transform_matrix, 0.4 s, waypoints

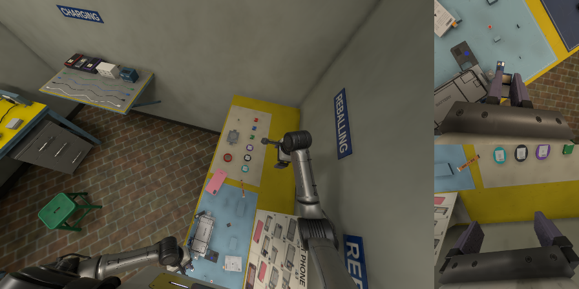R 537 -223 1140, 1 1 -100, 100 3 1, 94. L -15 108 949, -40 -39 -83, -69 72 0, 18. Base. Camera 221 14 1798, 43 10 -90, 22 -98 0
right matrix: -0.030 1.000 0.010 0.537 0.999 0.030 0.012 -0.223 0.012 0.011 -1.000 1.140; gripper: 0.094
left matrix: -0.597 -0.694 -0.403 -0.015 -0.575 0.720 -0.388 0.108 0.559 0.000 -0.829 0.949; gripper: 0.018
base: 0.000 0.000 0.000

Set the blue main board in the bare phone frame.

right matrix: -0.030 1.000 0.010 0.537 0.999 0.030 0.012 -0.224 0.011 0.011 -1.000 1.140
left matrix: -0.209 -0.968 -0.141 0.053 -0.800 0.252 -0.545 0.119 0.563 -0.001 -0.827 0.947; gripper: 0.016
